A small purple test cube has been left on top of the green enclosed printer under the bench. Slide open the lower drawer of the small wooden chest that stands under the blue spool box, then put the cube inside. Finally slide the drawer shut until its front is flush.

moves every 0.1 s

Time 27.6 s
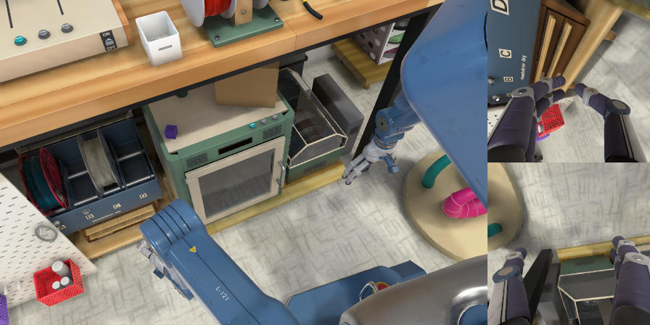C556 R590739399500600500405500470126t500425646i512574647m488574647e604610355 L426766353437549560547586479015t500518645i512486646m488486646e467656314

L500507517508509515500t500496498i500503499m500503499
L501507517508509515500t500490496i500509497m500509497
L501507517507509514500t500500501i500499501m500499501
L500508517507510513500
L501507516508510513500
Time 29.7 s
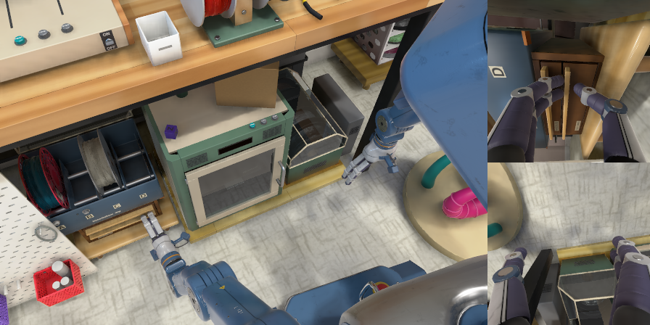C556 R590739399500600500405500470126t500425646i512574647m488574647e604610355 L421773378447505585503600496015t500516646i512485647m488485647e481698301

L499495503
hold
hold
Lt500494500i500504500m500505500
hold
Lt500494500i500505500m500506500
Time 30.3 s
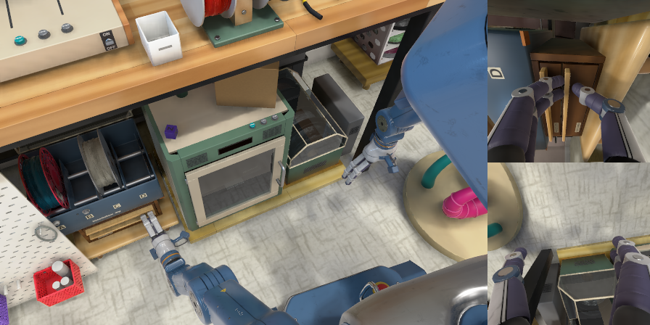C556 R590739399500600500405500470126t500425646i512574647m488574647e604610355 L421773379447505585503600496009t500512646i512486647m488487647e482700300

Lt500494500i500499500m500500499
Lt500494500i500499500m500499499
Lt500496498i500504499m500506498
Lt500490494i500512496m500514495
Lt500483489i500519492m500521492
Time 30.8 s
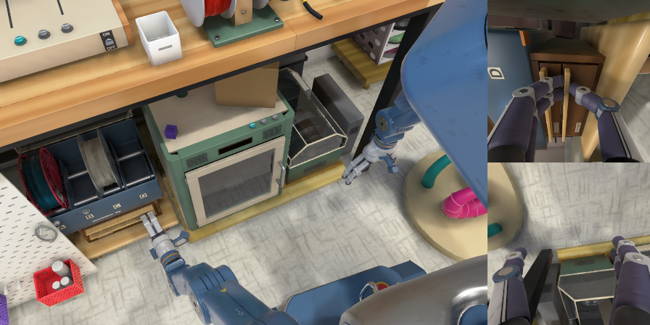C556 R590739399500600500405500470126t500425646i512574647m488574647e604611355 L421773379447505585503600496004t500508645i512488647m488488647e482700300

Lt500480488i500518492m500520491
L502496498m500519492
L503496496m500518492
L504496492
L506497487499500500500
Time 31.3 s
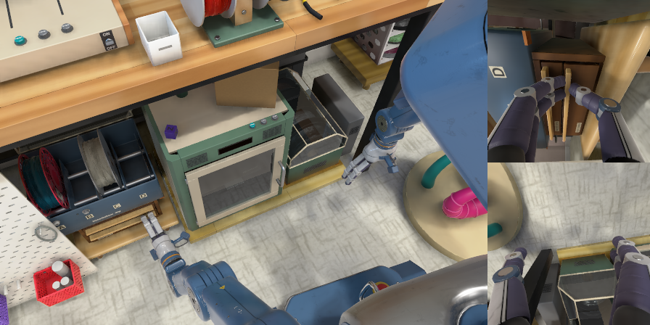C556 R590739399500600500405500470126t500425646i512574647m488574647e604611355 L422773377447505585503600496002t500508645i512489646m488489647e481698301

L509497481
L511497477
L512498474
L513498472
L513498471
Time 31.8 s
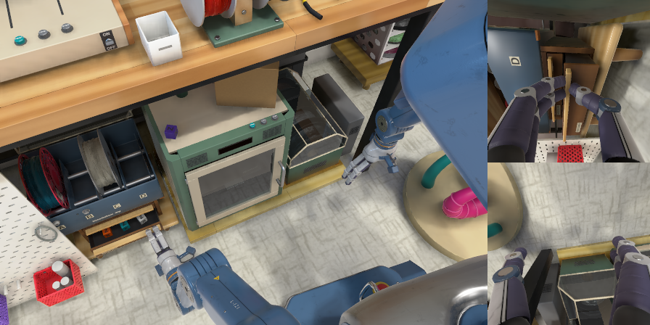C556 R590739399500600500405500470126t500425646i512574647m488574647e604610355 L427773365447506585503600495002t500508645i512489646m488489647e478691305

L514498471
L514498471
L512498473
L511498475
L510498479
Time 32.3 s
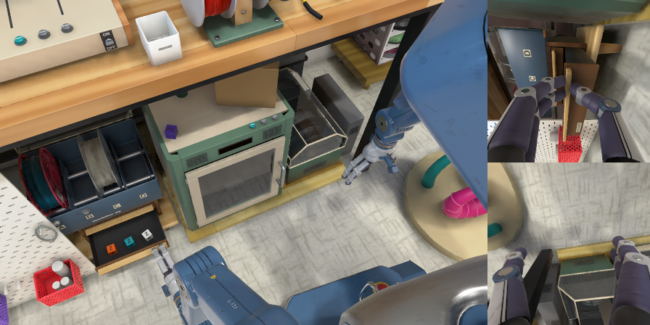C556 R590739399500600500405500470126t500425646i512574647m488574647e604610355 L433773351447506585503600495002t500508645i512490646m488490646e476689305

L507499485
L504499492
L502499496
hold
hold
hold
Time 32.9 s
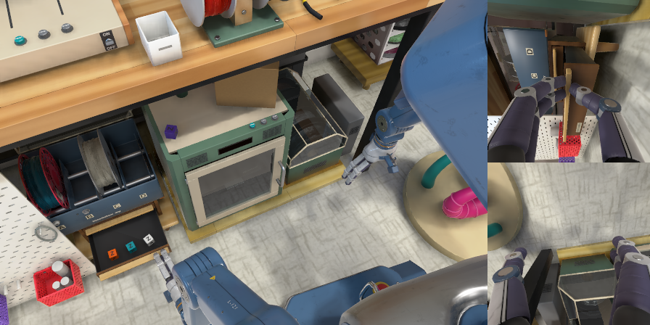C556 R590739399500600500405500470126t500425646i512574647m488574647e604610355 L435773347447505585503600495002t500508645i512490646m488490646e475689305

L501498497t500489495i500508497m500509497
Lt500501500i500501500m500501500
L502499497499501500500t500502500i500498500m500498500
L503499497498502500500t500504500i500496500m500496500
L507498496496505502500t500511499i500489499m500490499
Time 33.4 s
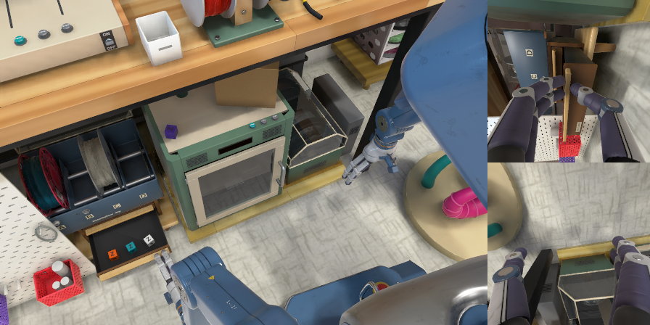C556 R590739399500600500405500470126t500425646i512574647m488574647e604610355 L436773346449507586502600493009t500512645i512486646m488486647e475688305

L510497496494508504500t500520500i500480500m500481499
L512496498492511506500t500516500i500486500m500485500
L514495500491514507500m500491500
L514493500491515507500m500498500
L514490502492516506500
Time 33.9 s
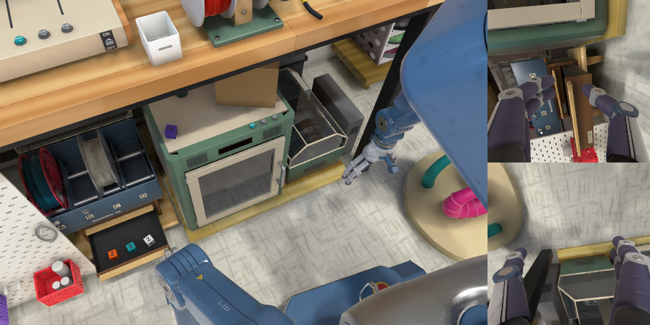C556 R590739399500600500405500470126t500425646i512574647m488574647e604611355 L444771346468516593487597479042t500530645i512471646m488471647e469682304

L514487502493516506500
L513485502493517506500
L513480503494517507500
L512476504495517506500
L511471506495518506500
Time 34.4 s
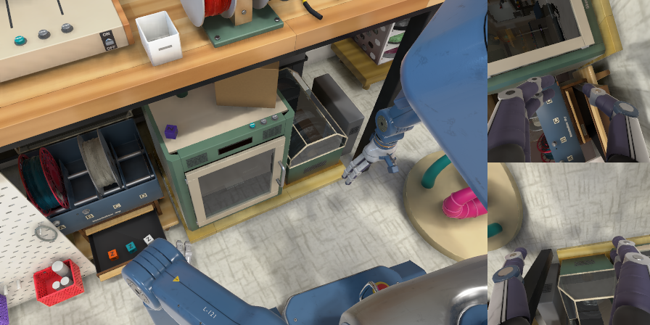C556 R590739399500600500405500470126t500425646i512574647m488574647e604611355 L451762347492524597471592475042t500530645i512471646m488471647e458668300

L510465507496519506500
L509458508498519506500
L509453509499519506500
L510449511500518506500
L511448511500517507500
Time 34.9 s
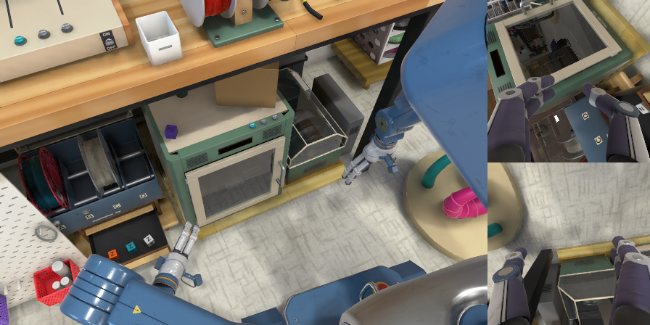C556 R590739399500600500405500470126t500425646i512574647m488574647e604611355 L458738353524529593451586486042t500530645i512471646m488471647e444643284

L512446512501516508500
L512447512502515509500
L512446513502514510500
L511446512502513512500
L509448512502512514500
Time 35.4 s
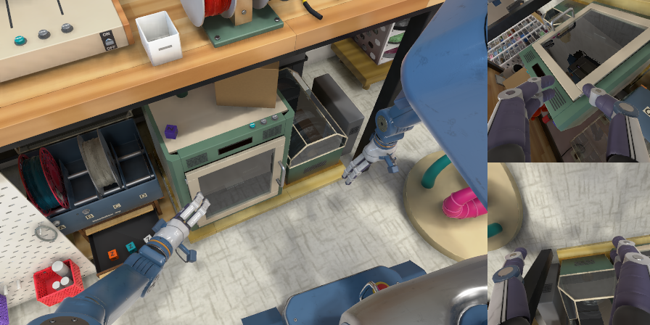C556 R590739399500600500405500470126t500425646i512574647m488574647e604611355 L466710361541533585433574504042t500530645i512471646m488471647e440629259

L508451513502510515500
L506454512501509516500
L503457511500508517500
L499461510498506517500
L495466509497505518500
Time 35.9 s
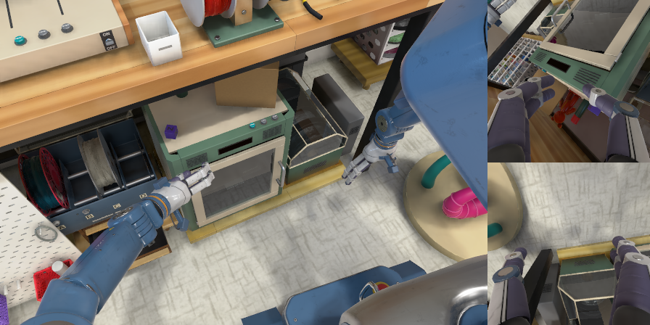C556 R590739399500600500405500470126t500425646i512574647m488574647e604611355 L468688370540546579415550514042t500530645i512471646m488471646e444615255

L490473509496504518500
L486477510495503518500
L482483513494502517500
L478488516494501517500
L475495521494501518500
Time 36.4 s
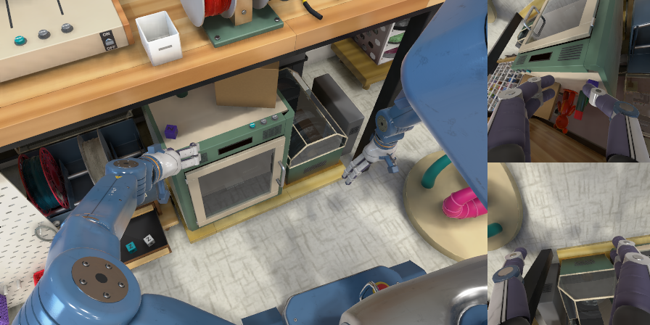C556 R590739399500600500405500470126t500425646i512574647m488574647e604610355 L459680379525565572403520515042t500530645i512471646m488471647e456597267

L473498524495501517500
L477500524497501514500
L483501519498500511500
L489501511499500507500
L495500504500500503500
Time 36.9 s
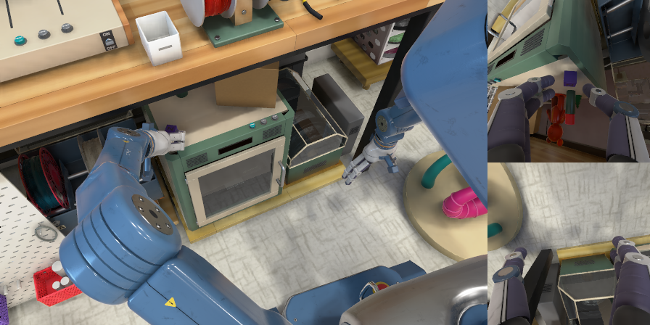C556 R590739399500600500405500470126t500425646i512574647m488574647e604610355 L449681390512572568401501517042t500530645i512471646m488471647e465594283

L498499501
L499499499500500501500
hold
hold
hold
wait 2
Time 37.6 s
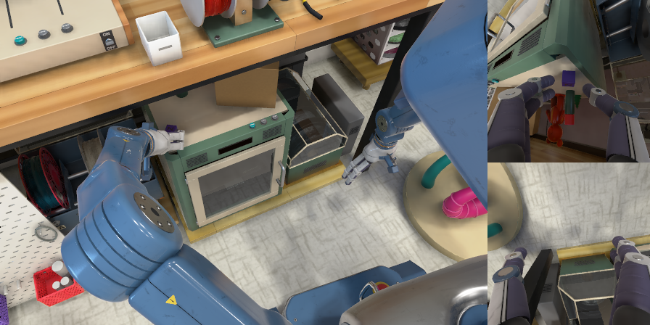C556 R590739399500600500405500470126t500425646i512574647m488574647e604610355 L449682391512572568401500517042t500530645i512471646m488471646e466594284

L499497497
hold
L500498497
hold
hold
L500501502
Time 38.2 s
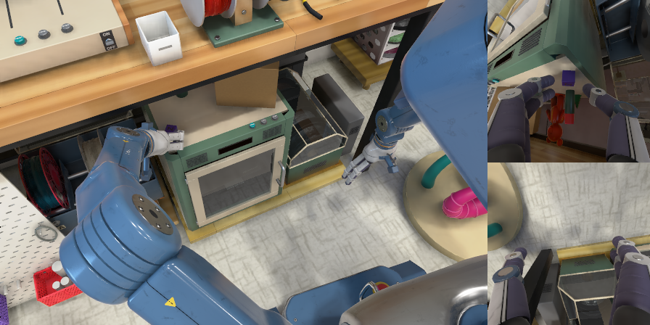C556 R590739399500600500405500470126t500425646i512574647m488574647e604610355 L449681390512572568401500517042t500530645i512471646m488471647e465594284

L501504506
L501508511
L501510514
L502510513
L502508510
